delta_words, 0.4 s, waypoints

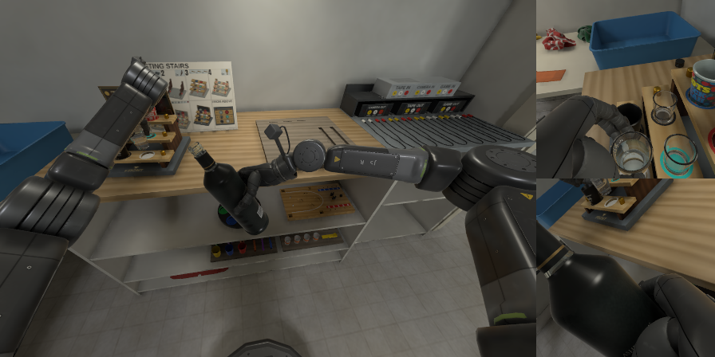R -85 344 293, -59 53 -60, -56 27 78, 58, tips 13 11 124, 20 84 125, 4 85 126, -13 89 122, -28 99 105. L -411 280 512, -17 87 47, 94 0 34, 39, tips 14 -19 124, 24 -74 125, 6 -72 125, -10 -42 56, -22 -41 51. Base. Head -9 34. Camera 419, 1 67 74, 100 -2 0

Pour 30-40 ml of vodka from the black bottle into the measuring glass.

R right 1 up 2 tipaway 0 close 15t506537492i500477497m500486497r500495500l500501500 L up 5 near 4 cw 3 close 14t502482497i499510498m501508497r500501500l500500500 B500500500 E500499
